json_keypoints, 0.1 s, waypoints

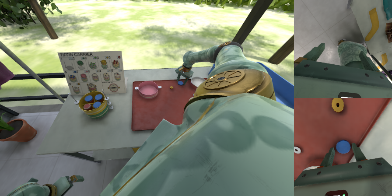R 290 -714 827, 1 1 -100, 99 -15 1, 55. L 343 218 769, 0 0 -100, 0 -100 0, 110. Base. Head -50 52. Camera 109 -58 1386, 40 -47 -78, -76 -65 0
{"right": {"points": [289.0, -715.8, 947.2, 252.9, -708.8, 827.0, 326.8, -720.2, 827.4]}, "left": {"points": [342.9, 217.6, 889.3, 342.8, 152.7, 769.2, 342.8, 282.7, 769.3]}, "base": [0.0, 0.0, 0.000], "head": [-0.866, 0.899]}

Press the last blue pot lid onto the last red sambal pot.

{"right": {"points": [290.0, -715.0, 938.7, 253.2, -708.7, 818.7, 327.0, -720.6, 818.7]}, "left": {"points": [342.6, 217.8, 889.6, 342.6, 152.8, 769.6, 342.6, 282.8, 769.6]}, "base": [-0.6, -0.5, 0.000]}
